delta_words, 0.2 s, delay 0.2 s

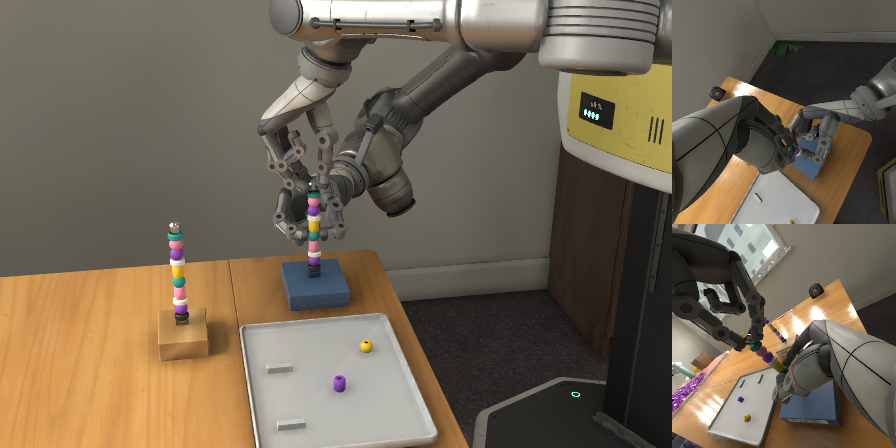R -30 533 1112, 12 28 -95, -99 0 -13, 4, tips 17 36 122, 19 63 124, 7 49 67, -11 46 60. L -32 450 1115, 25 97 -8, 91 -26 -33, 6, tips 17 -39 134, 25 -61 135, 7 -61 135, -11 -47 60. Base. Camera 617, 0 42 91, 100 0 0

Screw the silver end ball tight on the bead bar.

R right 0 close 4t497506498i501494497m500500500r500499501 L right 1 down 1 ccw 15 open 3t500502500i500499500m500499500r500500500 B500500500
